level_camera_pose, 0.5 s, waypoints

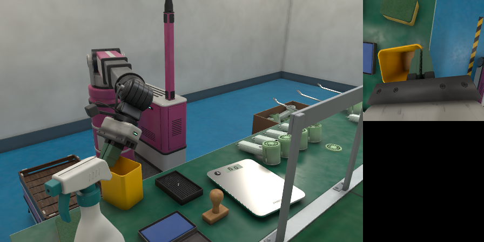R -186 379 660, -38 76 -53, -82 0 58, 2. Camera 1230, 0 38 92, 100 0 0
R453595415462576447418500558002

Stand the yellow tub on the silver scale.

R462576415474575440408500540000
